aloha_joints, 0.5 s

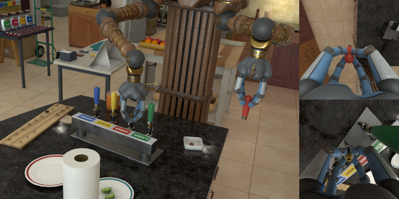R joints 10 90 -105 67 -84 77 -112, 797 28 151, 0 0 -100, 98 -21 0, 25, tips 0 -22 179, 22 0 178, 0 23 179, -22 0 179. L joints 53 92 -77 65 86 -102 150, 795 528 360, 0 0 -100, 74 -67 0, 23, tips 0 22 178, 21 1 179, 0 -21 178, -21 0 179. Torso joints 480. Base. Camera 2074 653 860, -85 -36 -40, -42 90 8
[0.920, 1.601, -1.342, 1.141, 1.500, -1.785, 2.617, 0.12, 0.000, 0.022, 0.178, 0.021, 0.001, 0.179, 0.000, -0.021, 0.178, -0.021, 0.000, 0.179, 0.182, 1.574, -1.826, 1.166, -1.473, 1.336, -1.958, 0.13, 0.000, -0.022, 0.179, 0.022, 0.000, 0.178, 0.000, 0.023, 0.179, -0.022, 0.000, 0.179, 0.480, 0.000, 0.000, 0.000]

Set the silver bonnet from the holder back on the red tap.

[0.920, 1.601, -1.342, 1.141, 1.500, -1.785, 2.617, 0.04, -0.001, 0.013, 0.174, 0.011, -0.001, 0.174, 0.000, -0.006, 0.170, -0.012, 0.000, 0.174, 0.185, 1.557, -1.808, 1.168, -1.497, 1.344, -2.834, 0.05, 0.000, -0.010, 0.172, 0.005, 0.000, 0.169, -0.001, 0.005, 0.169, -0.004, 0.000, 0.169, 0.481, 0.000, 0.000, 0.000]
